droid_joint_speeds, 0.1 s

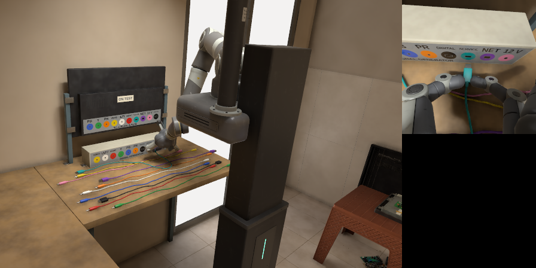R joints 33 77 18 112 6 -55 77, 628 -88 41, 71 0 -71, 1 -100 1, 9, tips 0 -20 159, 30 126 156, 0 12 161, -30 125 156. Torso joints 975. Base. Camera -623 775 675, 69 -65 -33, -66 -74 8

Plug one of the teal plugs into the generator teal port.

[0.09, -0.02, 0.00, -0.15, -0.52, 0.36, 0.02, 1.00, 0.000, 0.000, 0.000, 0.000, 0.000, 0.000, 0.000, 0.000, 0.000, 0.000, 0.000, 0.000, 0.000, 0.000, 0.000, 0.00]
